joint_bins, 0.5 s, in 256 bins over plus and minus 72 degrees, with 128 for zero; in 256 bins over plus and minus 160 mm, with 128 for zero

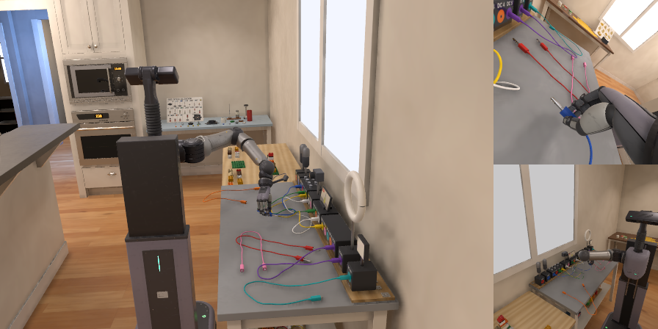R joints 96 39 -74 118 62 -44 74, -80 -481 875, -9 -16 -98, -87 49 0, 8, tips 14 31 104, 18 52 106, 3 51 105, -10 46 102. Torso joints 760. Base. Camera -1661 -332 1582, 96 -4 -29, -5 -100 -4

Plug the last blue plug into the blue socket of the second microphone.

128 127 128 128 128 128 129 0 128 128 128 128 128 128 128 128 128 128 128 128 128 146 128 128
